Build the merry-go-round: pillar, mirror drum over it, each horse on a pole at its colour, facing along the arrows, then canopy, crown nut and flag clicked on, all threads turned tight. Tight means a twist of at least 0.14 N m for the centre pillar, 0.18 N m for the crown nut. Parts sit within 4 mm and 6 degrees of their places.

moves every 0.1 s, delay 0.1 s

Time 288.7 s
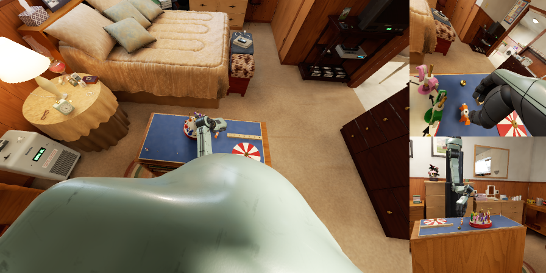C562 R521715380506600503581494559032t519531649i531581650m508582650r487549579e501662275 E521562

R501500501500474500500
R500500501500474500500
R500500501500474501500
R501500501500474501500
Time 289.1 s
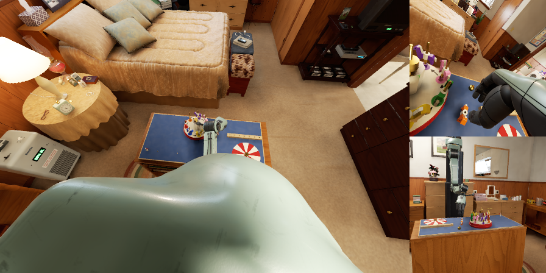C562 R521713380504600504551494586032t519531649i531581650m508582650r487549579e503664267 E521562

R501501501500474501500
R501502501500474500500
R501501501500474500500
R501501501500474501500
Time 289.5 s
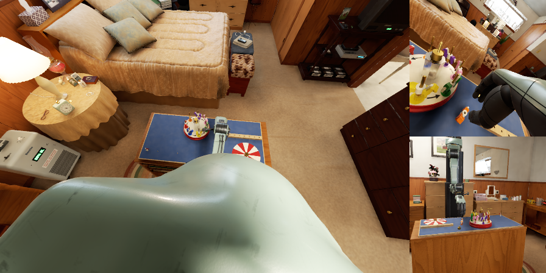C562 R521713380502600506513494599032t519531649i531581650m508582650r487549579e505665265 E521562

R501502501500474501500
R501503502500474500500
R501503502500474500500
R501503501500473501500
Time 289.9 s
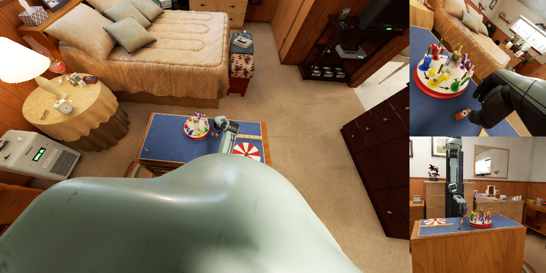C562 R521712380499600506474494596032t519531649i531581650m508582650r487549579e508664269 E521562

R501503501499473501500
R502503502499474500500
R502504502500474500500
R501505502499474500500
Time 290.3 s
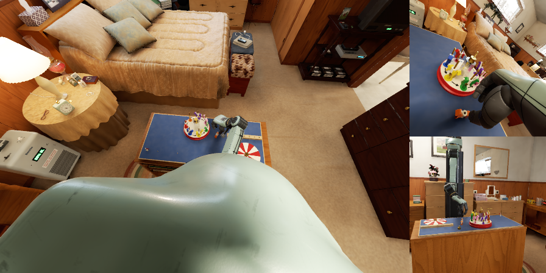C562 R521713380497600505438494578032t519531649i531581650m508582650r487549579e514661278 E521562

R501506502499475500500
R501507502499477501500
R501508502499480501500
R501508502500486500500
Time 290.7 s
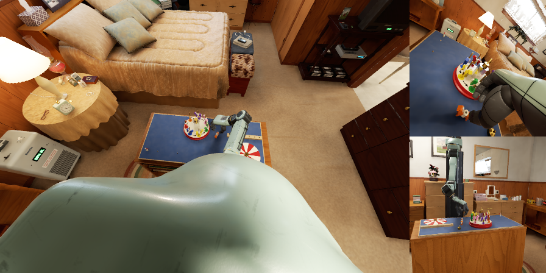C562 R521715380494600503414494550032t519531649i531581650m508582650r487549579e520656290 E521562

R501508502500491500500
R500506502
hold
hold
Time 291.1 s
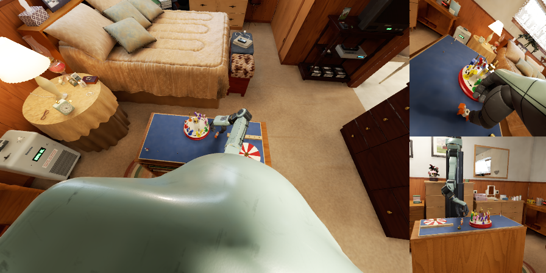C562 R521717380494600502409494540032t519531649i531581650m508582650r487549579e522653296 E521562

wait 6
R502503503
hold
hold
hold
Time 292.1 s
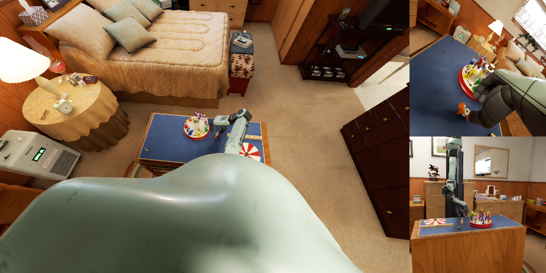C562 R521717380494600502409494540032t519531649i531581650m508582650r487549579e522653296 E521562

R501508502500501500500
R501515502500502500500
R501522502500503500500
R501525503500503500500
